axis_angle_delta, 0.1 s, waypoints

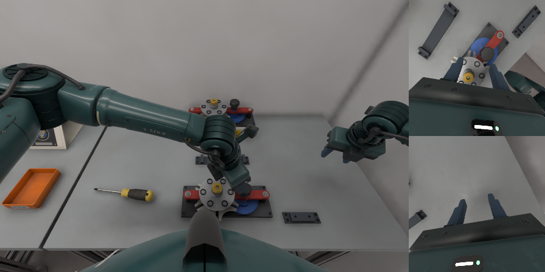R 460 -398 118, 29 -12 -95, -38 -93 1, 50. L 377 -79 123, 14 -26 -96, -89 -45 -1, 60. Base. Head 0 46. Camera 110 -1 565, 70 0 -72, 0 -100 0

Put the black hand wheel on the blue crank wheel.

right position: 0.0 0.1 0.1; rotation: 0.71 -0.07 0.71 0.3
left position: 1.4 5.4 0.7; rotation: 0.00 0.00 1.00 11.0
base: 0.0 0.0 0.0
head: 1.0 -0.9
